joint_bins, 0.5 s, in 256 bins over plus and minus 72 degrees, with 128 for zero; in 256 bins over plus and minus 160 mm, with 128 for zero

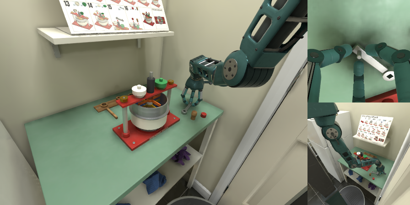R joints 25 10 73 -25 -49 -139, 436 -205 825, 0 0 -100, -58 82 -1, 25, tips 0 -21 152, 18 11 153, -18 10 152. Torso joints 822. Base. Camera 1 360 1237, 68 -50 -53, -55 -83 6

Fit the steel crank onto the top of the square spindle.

128 128 128 128 128 128 13 128 135 128 122 124 128 133 125 128 128 128 128 128
